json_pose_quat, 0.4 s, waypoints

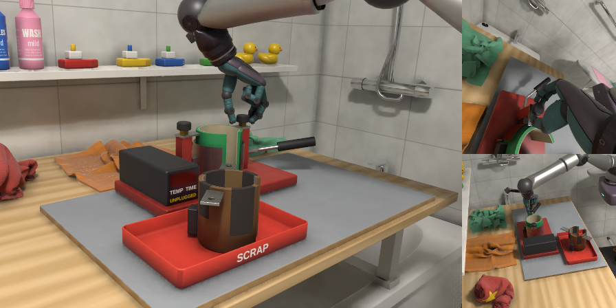R 626 220 153, 0 0 -100, -21 -98 0, 28, tips 14 24 124, 23 67 125, 6 67 125, -10 42 56, -22 42 51. Camera -112 792 324, 78 -57 -26, -59 -81 4
{"arm": {"position": [0.626, 0.220, 0.153], "rotation": [0.000, -0.994, 0.107, -0.001], "gripper": 0.028, "thumb": [0.014, 0.024, 0.124], "index": [0.023, 0.067, 0.125], "middle": [0.006, 0.067, 0.125], "ring": [-0.010, 0.042, 0.056], "little": [-0.022, 0.042, 0.051]}}

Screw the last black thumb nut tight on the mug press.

{"arm": {"position": [0.624, 0.220, 0.154], "rotation": [0.000, -0.961, -0.278, 0.000], "gripper": 0.035, "thumb": [0.014, 0.022, 0.124], "index": [0.024, 0.071, 0.125], "middle": [0.006, 0.072, 0.125], "ring": [-0.010, 0.041, 0.062], "little": [-0.021, 0.040, 0.056]}}
